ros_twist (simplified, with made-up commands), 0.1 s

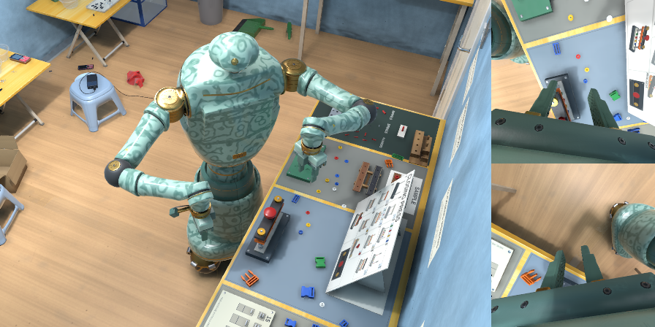R 492 -267 118, 0 0 -100, -100 -1 0, 27. L 462 134 227, 0 0 -100, 96 28 0, 51. Base. Camera 1425 -498 1479, -63 26 -73, 38 93 1

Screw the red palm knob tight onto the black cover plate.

finished: true
